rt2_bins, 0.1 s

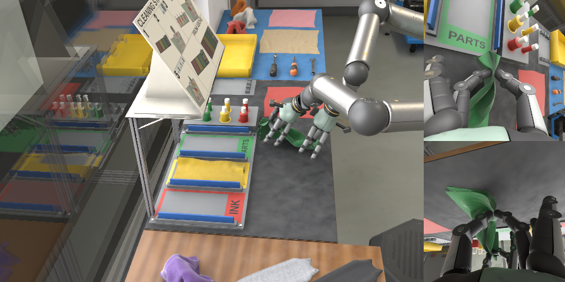R 540 121 53, 45 4 -89, -7 100 1, 0, tips 0 -11 145, 23 89 140, 0 6 148, -23 78 145. L 683 111 111, 66 -27 -70, 16 -86 49, 2, tips 0 9 144, 23 -89 139, 0 -11 146, -23 -89 139. Base. Camera 339 1569 1097, 30 -76 -58, -94 -33 -7

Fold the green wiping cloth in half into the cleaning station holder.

0 127 127 132 130 127 130 255 128 128 128 128 128 128 128 128 128 128 128 128 128 128 129 128 128 128 255 128 128 128 128 128 128 128 128 128 128 128 128 128 128 128
